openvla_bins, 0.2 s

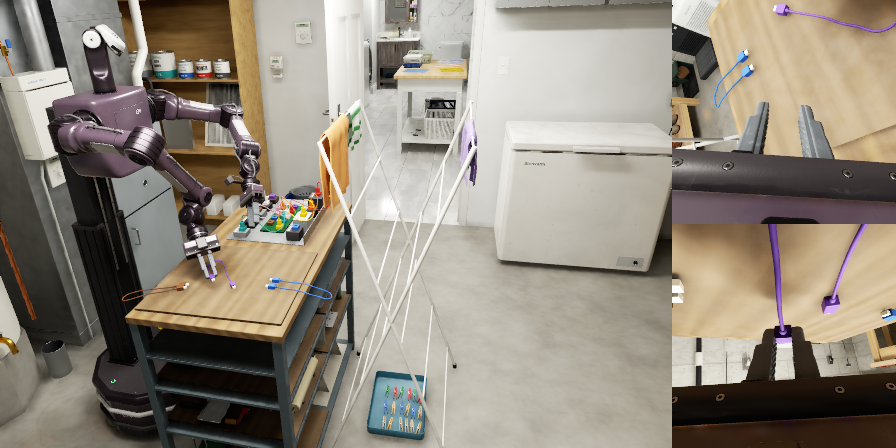R -400 159 1537, 38 88 -28, 90 -28 34, 15. L -289 -8 1693, 14 94 -33, -54 35 77, 29. Base. Camera 848, -4 -90 -43

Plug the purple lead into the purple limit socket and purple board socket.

118 124 128 131 121 116 0 121 140 114 123 92 132 67 128 128 128
